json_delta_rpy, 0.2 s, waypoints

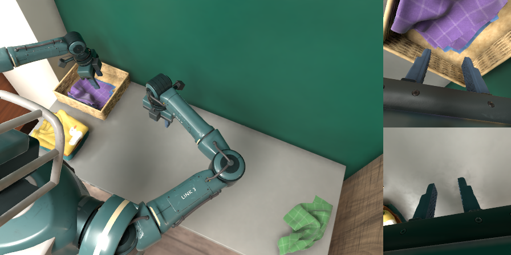R 464 -131 967, 3 2 -100, -15 -99 -2, 36. L 569 204 888, 7 -14 -99, 93 36 2, 53. Base. Camera -15 -396 1911, 46 15 -88, 39 -92 5

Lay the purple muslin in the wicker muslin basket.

{"right": {"position": {"x": -2.0, "y": -23.8, "z": 1.0}, "rotation": {"roll": -1.0, "pitch": 0.0, "yaw": 4.5}}, "left": {"position": {"x": 11.0, "y": -16.8, "z": -9.0}, "rotation": {"roll": -1.1, "pitch": 0.3, "yaw": 1.9}}}
